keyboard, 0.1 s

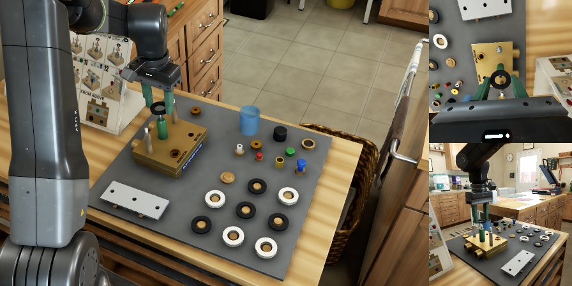R -139 684 817, 0 100 0, -90 0 44, 46. Base. Camera 1677, 0 71 71, 100 1 0

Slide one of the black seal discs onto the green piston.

> f2 x6
